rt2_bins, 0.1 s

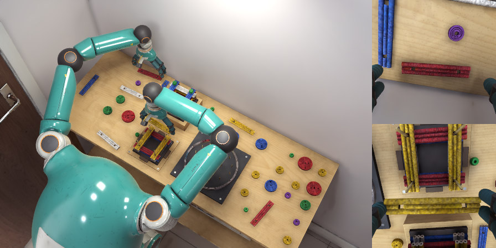R 412 4 124, 1 1 -100, -1 100 1, 114, tips 0 -68 146, 12 63 147, -12 64 147. L 646 223 66, 3 1 -100, -15 99 1, 126, tips 0 72 146, 12 -71 147, -12 -71 146. Base. Camera -192 -554 1612, 39 27 -88, 54 -84 -2

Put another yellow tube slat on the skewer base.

0 125 129 127 128 128 130 54 128 128 128 128 128 128 128 128 128 128 128 128 128 128 128 1 128 128 128 128 128 128 128 128 128 128 128 128
